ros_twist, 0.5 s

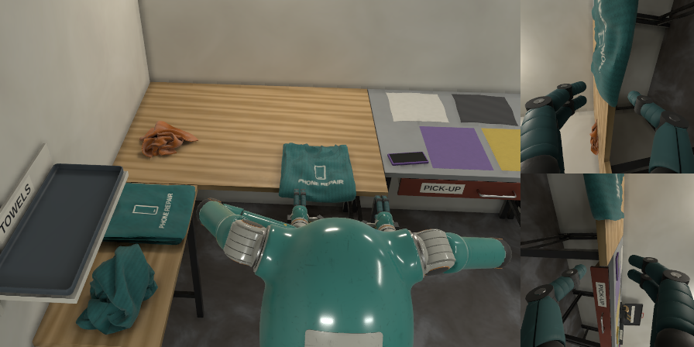R 499 -200 831, 97 1 -22, 22 1 97, 60, tips 0 -39 146, 12 38 146, -12 38 147. L 521 82 830, 98 -1 -20, -20 0 -98, 60, tips 0 39 146, 12 -38 147, -12 -38 147. Base. Camera -851 167 2074, 77 3 -63, 4 -100 0

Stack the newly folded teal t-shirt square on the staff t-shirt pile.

right_twist: {linear: {x: 0.013, y: 0.040, z: -0.005}, angular: {x: 0.00, y: 0.00, z: 0.00}}
right_gripper: {position: 0.058}
right_thumb: {thumb_x: 0.000, thumb_y: 0.000, thumb_z: 0.000}
right_index: {index_x: 0.000, index_y: -0.003, index_z: 0.000}
right_middle: {middle_x: 0.000, middle_y: 0.000, middle_z: 0.000}
left_twist: {linear: {x: 0.006, y: 0.001, z: -0.002}, angular: {x: 0.00, y: 0.00, z: 0.00}}
left_gripper: {position: 0.058}
left_thumb: {thumb_x: 0.000, thumb_y: 0.000, thumb_z: 0.000}
left_index: {index_x: 0.000, index_y: 0.003, index_z: 0.000}
left_middle: {middle_x: 0.000, middle_y: 0.003, middle_z: 0.000}
cmd_vel: {linear: {x: 0.000, y: 0.000}, angular: {z: 0.000}}
